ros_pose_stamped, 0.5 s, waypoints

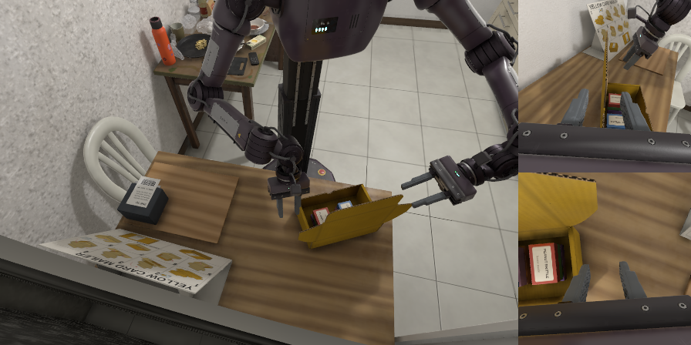R 458 -189 141, 39 -5 -92, 3 -100 7, 40. L 533 109 266, 4 -93 -37, -100 -4 1, 44. Base. Camera 804 -309 906, -55 6 -83, 18 98 -5
right_pose: {position: {x: 0.4582, y: -0.1888, z: 0.1414}, orientation: {x: 0.979, y: 0.024, z: 0.199, w: 0.029}}
right_gripper: {position: 0.0399}
left_pose: {position: {x: 0.5326, y: 0.1094, z: 0.2659}, orientation: {x: 0.599, y: -0.571, z: 0.404, w: 0.390}}
left_gripper: {position: 0.0436}
base: {forward: 0.0000, left: 0.0000, turn_left: 0.000}

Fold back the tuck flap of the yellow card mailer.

right_pose: {position: {x: 0.4580, y: -0.1886, z: 0.1415}, orientation: {x: 0.979, y: 0.023, z: 0.199, w: 0.028}}
left_pose: {position: {x: 0.5337, y: 0.0842, z: 0.2560}, orientation: {x: 0.599, y: -0.571, z: 0.404, w: 0.390}}
left_gripper: {position: 0.0036}
base: {forward: 0.0001, left: 0.0001, turn_left: 0.000}
